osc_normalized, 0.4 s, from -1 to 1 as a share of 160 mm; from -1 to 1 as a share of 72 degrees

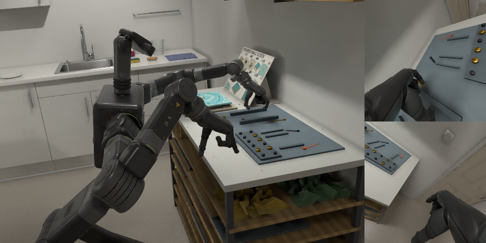R 340 -339 186, 0 1 -100, 100 0 0, 65, tips 15 -9 124, 15 98 126, 7 44 74, -10 40 66, -21 39 60. L 633 279 83, 1 0 -100, -89 46 0, 39, tips 16 -8 119, 16 -82 116, 6 -43 74, -10 -40 66, -22 -39 59. Base. Camera 181 -1267 645, 6 93 -36, 99 -9 -7

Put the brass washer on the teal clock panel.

[-0.002, 0.003, 0.002, 0.000, 0.000, 0.000, -0.35, 0.000, 0.000, 0.000, 0.000, 0.000, 0.000, 0.000, 0.000, 0.000, 0.000, 0.000, 0.000, 0.000, 0.000, 0.000, -0.251, 0.345, -0.190, -0.001, -0.002, 0.144, 0.65, 0.007, -0.081, -0.028, 0.000, 0.053, 0.003, 0.000, 0.000, 0.000, 0.000, 0.000, 0.000, 0.000, 0.000, 0.000, 0.000, 0.000, 0.000]
